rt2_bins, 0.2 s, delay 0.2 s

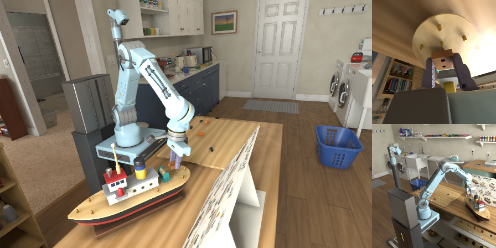R 500 -268 971, -15 -18 -97, 81 -59 -1, 31. Base. Camera 840 -836 1390, -40 83 -39, 91 41 -6

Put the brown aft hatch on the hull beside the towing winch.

0 128 128 127 128 128 128 255 128 128 128
